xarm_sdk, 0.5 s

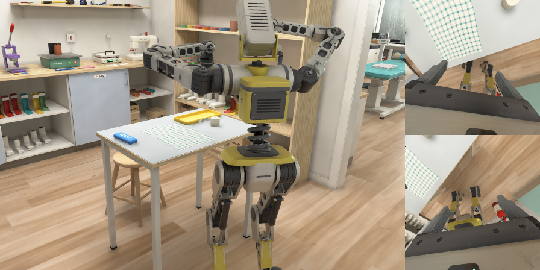R 308 -149 384, 0 0 -100, 0 -100 0, 110. L 379 141 275, 0 0 -100, 0 -100 0, 110. Base. Camera -1294 470 651, 92 -17 -34, -18 -98 3
right.set_servo_cartesian([307.5, -149.4, 384.4, -180.0, 0.1, 0.0])
right.set_gripper_position(850)
left.set_servo_cartesian([378.6, 140.9, 275.4, 179.9, 0.0, 0.0])
left.set_gripper_position(850)
base.move(0.0, 0.0, 0.0)

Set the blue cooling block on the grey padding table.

right.set_servo_cartesian([306.9, -149.2, 384.7, -180.0, 0.0, 0.0])
left.set_servo_cartesian([378.4, 140.8, 275.8, 180.0, 0.0, 0.0])
base.move(67.2, 8.8, 14.8)
